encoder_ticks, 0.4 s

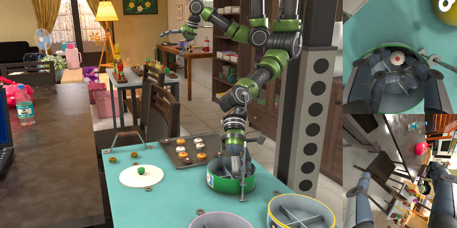R joints 12 -12 135 0 -109 0, 475 -305 1146, 79 -17 -59, 58 -12 80, 126, tips 0 -75 146, 12 74 147, -12 74 147. L joints 44 -6 79 -38 -39 -144, 297 539 834, -18 16 -97, 46 89 6, 6, tips 0 21 145, 12 -27 148, -12 22 98. Torso joints 816. Base. Camera 515 1289 1288, -2 -95 -31, -100 3 -3
2185,1906,3584,2048,809,2048,126,0,-75,146,12,74,147,-12,74,147,2553,1977,2951,1617,1601,412,6,0,21,145,12,-27,148,-12,22,98,816,0,0,2048

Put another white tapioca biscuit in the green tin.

2186,1906,3584,2048,809,2048,126,0,-75,146,12,74,147,-12,74,147,2554,1968,2991,1639,1578,382,6,0,21,146,12,-27,147,-12,22,98,816,0,0,2048
